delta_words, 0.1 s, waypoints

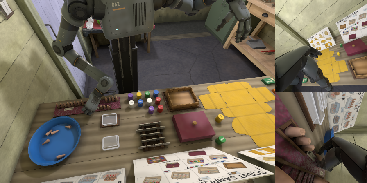R -318 707 416, -70 71 6, -9 -1 -100, 8, tips 17 29 124, 25 64 125, 6 43 75, -13 40 67. L 442 326 615, 1 100 -1, -50 1 86, 96, tips 17 13 122, 29 -106 123, 6 -107 125, -18 -107 121. Base. Camera 1551, 0 78 62, 100 1 0

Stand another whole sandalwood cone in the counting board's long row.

R down 1 near 2 tipaway 0 close 3t500503500i500497500m500500499r500500499 L left 1 cw 1
